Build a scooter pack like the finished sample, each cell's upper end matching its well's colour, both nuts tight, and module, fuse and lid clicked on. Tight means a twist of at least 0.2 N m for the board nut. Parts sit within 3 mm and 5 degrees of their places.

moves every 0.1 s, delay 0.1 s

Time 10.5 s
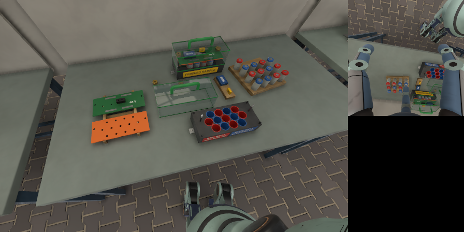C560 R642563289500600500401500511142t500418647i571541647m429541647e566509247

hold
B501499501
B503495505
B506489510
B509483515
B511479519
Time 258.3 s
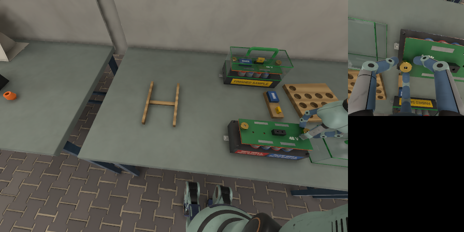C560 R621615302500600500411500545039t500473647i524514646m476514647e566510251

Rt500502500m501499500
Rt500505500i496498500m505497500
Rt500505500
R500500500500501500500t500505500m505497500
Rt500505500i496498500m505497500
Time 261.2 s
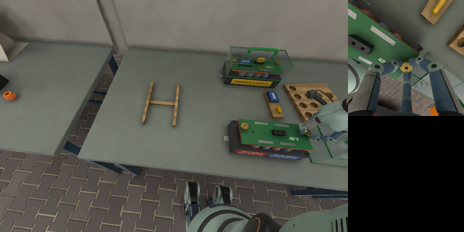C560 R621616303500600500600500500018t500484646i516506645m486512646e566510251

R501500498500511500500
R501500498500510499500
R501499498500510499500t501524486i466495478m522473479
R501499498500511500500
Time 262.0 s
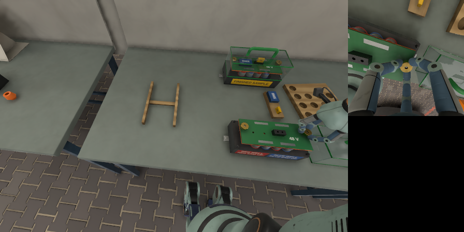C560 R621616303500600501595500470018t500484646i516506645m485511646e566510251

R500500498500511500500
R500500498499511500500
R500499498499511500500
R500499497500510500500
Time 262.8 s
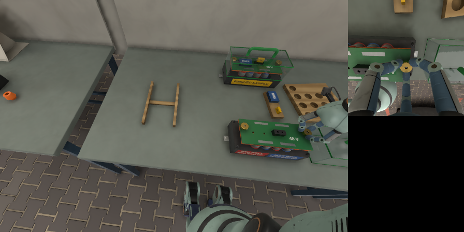C560 R621616303500600501583501444018t500484646i515507645m484510646e566510251

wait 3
R500499498t501515492i479493488m518485488
Rt500503499i496499499m503497499
Rt500498500i501501500m499501500
R500497499t500497500i502503500m497501500
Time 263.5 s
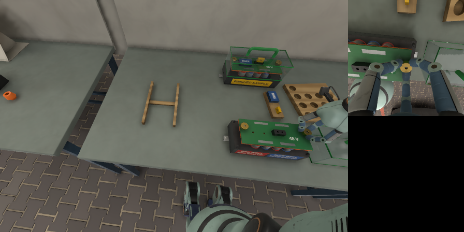C560 R621616303500600500587500450020t500483646i515508646m483510646e566510251

R500489500t500492500i505505500m493503500
R500481504500497500500t500478500i518512500m482509500
R500481519500483500500t500479500i518511500m484509500
R501486537500467500500t500487500i513507500
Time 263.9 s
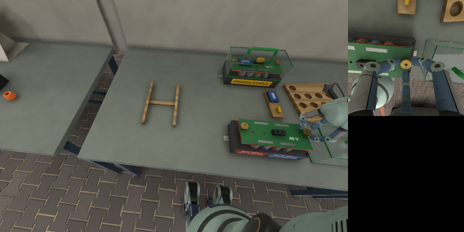C560 R621611304500600500587500451039t500472647i523513646m475514647e565509250

R501494550500457500500i505503500
R501499556500452500500
R501501557500451500500
R501500557500450501500
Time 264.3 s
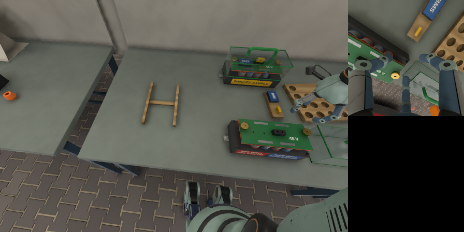C560 R621607323500600500600500509066t500459647i535520646m464521646e570514260

R501500558501450501500
R501503556501451500500
R501514548501451500500
R501526537501455500500
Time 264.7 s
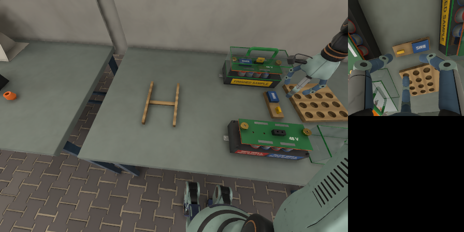C560 R621607348500600499567501574066t500459647i535520646m464521646e578525276

R500537521501472500500
R500542507
R500536500
R500525499
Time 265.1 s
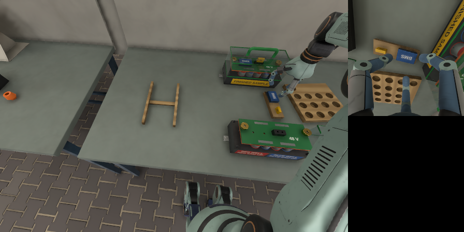C560 R621622358500600499530501596066t500459647i535521646m464521646e581534286

R500513499
hold
hold
hold
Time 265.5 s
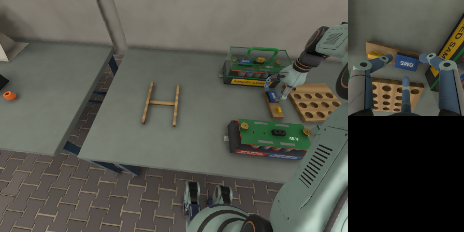C560 R621629358500600500530500595066t500459647i535520646m464521646e582536287

R500506497t500506500i496498500m504498500
R500511495
R500512496500501500500t500506500i496498500m504498500
R500509499t500506500i496498500m504497500
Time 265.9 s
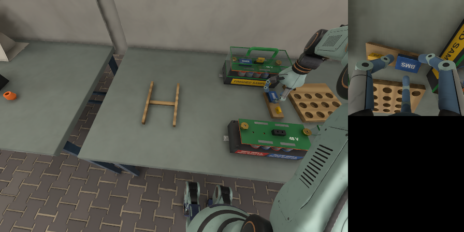C560 R621631357500600500530500595059t500463647i533519646m467519646e582536287

R499506500t500506500i496498500m504497500
Rt500506500i496497500m504498500
R500500500t500506500i496497500m504498500
Rt500501499i496498500m500501500
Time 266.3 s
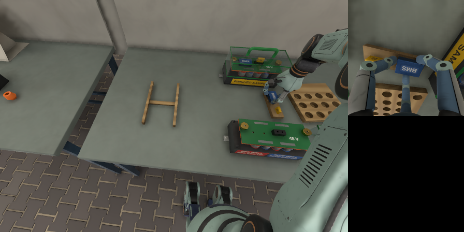C560 R621634357500600500531500595048t500470647i528517646m471517647e582536288

Rt500500499i496498500m499500500
Rt500505499i497499499m504497499
Rt500509498i492496497m510494497
Rt500513496i488493495m515491495
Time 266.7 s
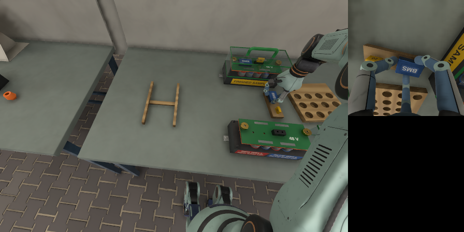C560 R621634357500600500531500595045t500472647i526515647m471517647e582536288

Ri487493495m516491494
R500498500i489494496
R500488500i489495496
R500475500i489496496
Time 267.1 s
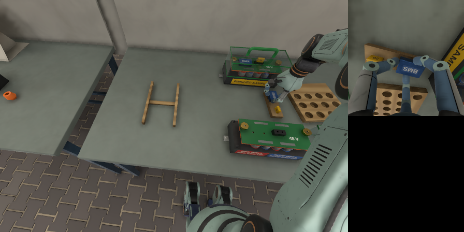C560 R621634357500600500531500595040t500476646i523513645m472517646e582536287

R500461500
R500451500500498500500
R497445496500489500500
R492446489500480500500
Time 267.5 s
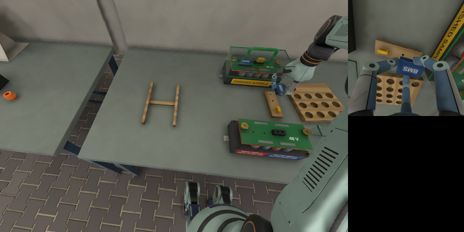C560 R621618357500600500530500595039t500476646i523513645m472517646e580532284

R479465472499471500500i489497496
R468487457499465500500
R462498450500464501500
R461500448499464501500
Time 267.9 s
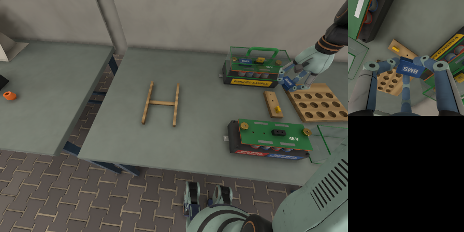C560 R613603346500600500489500599039t500476646i523513645m472517646e572520271

R462500448499464500500
R463500449499463500500i488498496
R462500449499463501500
R462501449499464501500
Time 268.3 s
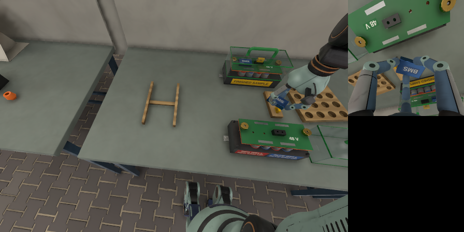C560 R596603323501600501439500579039t500476646i523513645m472517646e560509250

R466505454499467500500
R472511463499472500500
R483518479499483501500
R494521492
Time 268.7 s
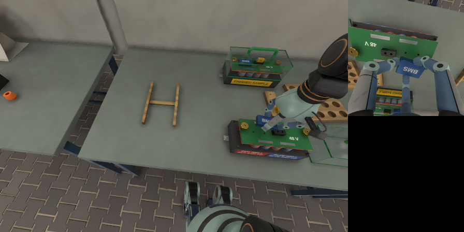C560 R582605303501600501409501541039t500476646i523514645m472516646e551505231

R500515499
Rm516493494
hold
hold
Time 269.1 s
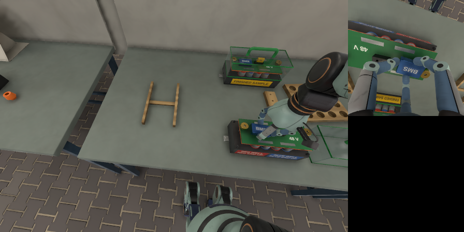C560 R581612301500600500407500536039t500476646i523514645m472516646e552505232

R500500500500499500500
R502501500501496500500
R503502500501493500500
R504504499501493500500
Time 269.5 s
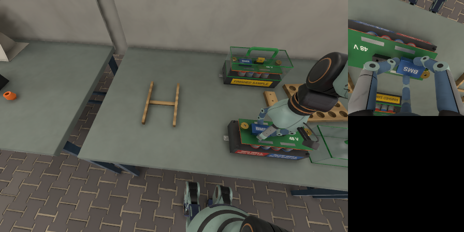C560 R581612301500600501406500533039t500477646i523514645m472517646e552505232

R503505500501496500500
R501505500
R501505500t500507497i489498497m517492494
R501505500
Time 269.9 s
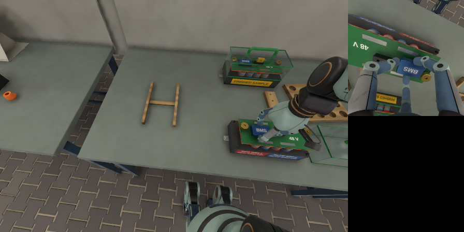C560 R582614301500600502404499527039t500477646i523514645m472517646e552505233

hold
hold
R500500500
hold
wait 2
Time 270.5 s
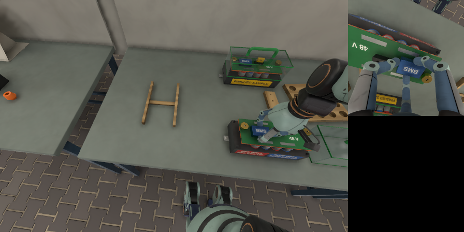C560 R582614301500600502404499527039t500477646i523514646m472517646e552505233

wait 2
R499503500t500515493i477493490m529486486
R499506500t500526486i466485479m540479474
R500509499t500528483i463483475m543478470
R500510499t500527484
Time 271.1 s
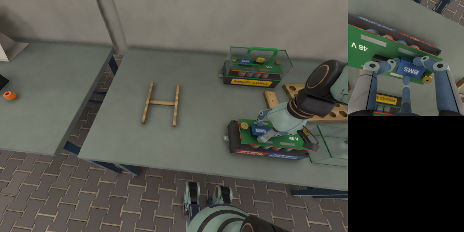C560 R582615301500600502404499527037t500478645i522514645m473516645e552505234

R499509500t500528484i466479476m539477475
hold
R498508499
hold
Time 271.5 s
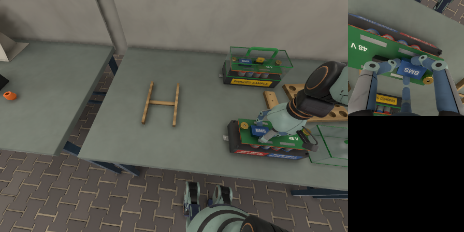C560 R582616301500600503404499527034t500479644i522508644m473516645e552505234

hold
R498505499
R498503499
R498501499
R498499499
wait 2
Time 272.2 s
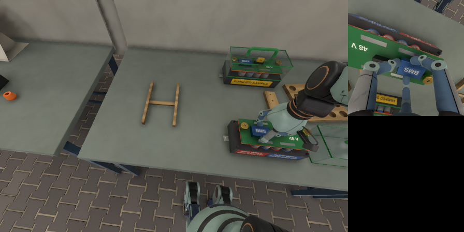C560 R582615301500600502404500527034t500479644i521506644m473516645e552505233

R499499499t500521489i474489485m531481483
Rt500508497i490496496m512493496
Rt500499500i501501500m499500500
R499499499t500497500i502502500m498501500
Rt500496500i504503500m497502500
R499498500
R499489500
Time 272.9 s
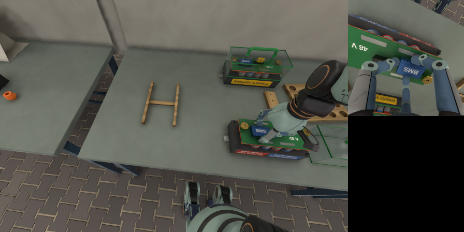C560 R582615301500600502404499527041t500475645i524508644m469518646e552505233

R501479501500503500500t500497500i502502500
R507477506500518500500t500495501i503505501m502499500
R514481513500535500500t500494502i503506502m502498501
R519490518500546500500t500495501i502505502
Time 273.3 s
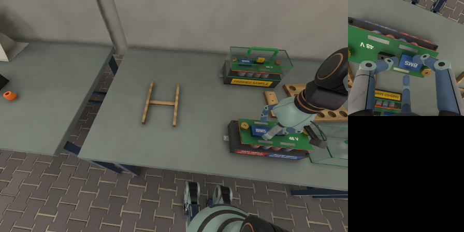C560 R583608302500600502408499538047t500471645i527511644m469519646e551505231

R522497520499550500500t500497501
R523500521499552500500i501502501
R523500521500551499500t500499500
R523500521500552499500
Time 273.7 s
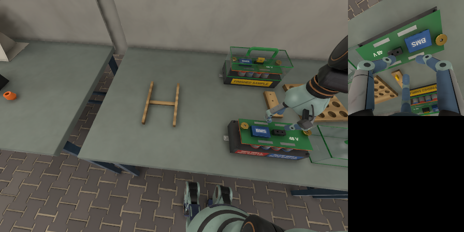C560 R592605310501600500456500590051t500466647i529516646m470517647e555506240

R522501520501551500500
R522501520501551500500
R522500520500552500500
R523500521500552500500
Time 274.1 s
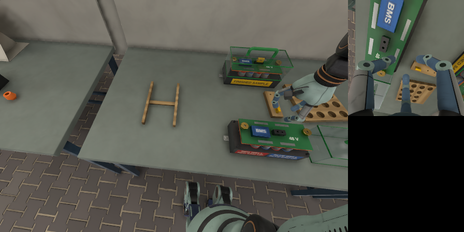C560 R602605319500600499532500595052t500466646i529517647m470517647e561509251

R523500521501551499500
R523500520501551499500
R523501520500551499500
R522503520500551500500
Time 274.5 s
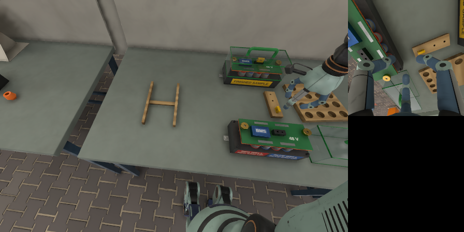C560 R612605328500600499589500545052t500466646i529517647m470517647e568513260

R521506519501552500500
R515515513501551499500
R508526507501546499500
R503538503501528499500
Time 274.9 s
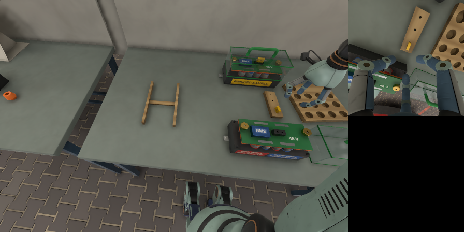C560 R621608336499600499595501470052t500466646i529517647m470517647e574519268

R501544501
R499539500500501500500
R499528499
R500514500
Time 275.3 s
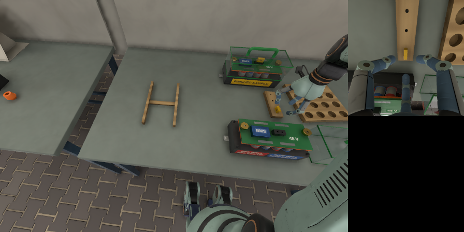C560 R621625337499600500585500447052t500466646i529517647m470517647e578523274

R500504500
hold
hold
R499501501500502500500t500504500i495498500m504497500
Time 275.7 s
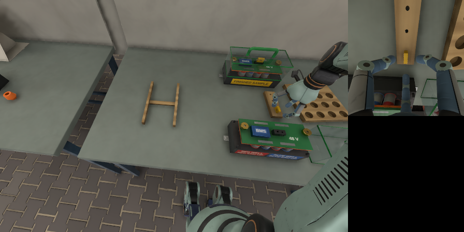C560 R621629337500600500585500447052t500466646i529517647m470517647e579524275

R499503501500503500500
R499503501t500504500i495497500m505498500
R499503501t500504500i495497500m505498500
R500506500t500504500i495497500m505498500
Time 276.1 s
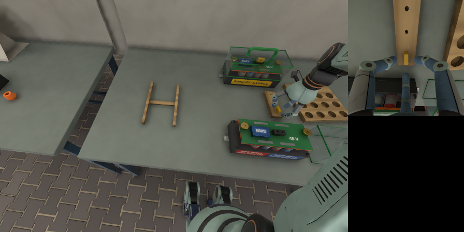C560 R621630337500600500583500445042t500470646i524514647m475514647e579524275

R500509500t500504500i495497500m504497500
R500510500t500504500i495497500m504497500
R500510500t500504500i495497500m504497500
R500506500t500504500i495497500m505497500
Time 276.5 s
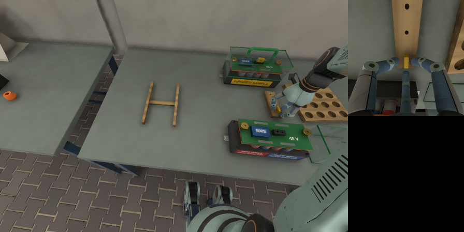C560 R621634337499600500583500445030t500475646i518511647m480511647e579525276

Rt500504500i495497500m505498500
Rt500504501i495497500m505497500
Rt500504501i495497500m505497500
Rt500505500i495497500m505497500
